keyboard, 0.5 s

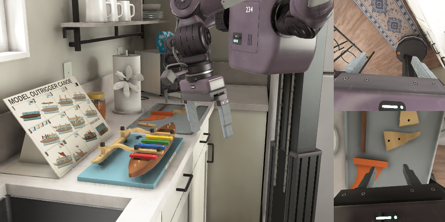R 35 399 1782, 2 97 25, 100 0 -5, 64. L 100 253 823, 21 98 -5, -52 16 84, 110. Base. Camera 487, 0 25 97, 100 0 0

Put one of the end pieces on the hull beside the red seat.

R> d57 f11 w107 i3 q3
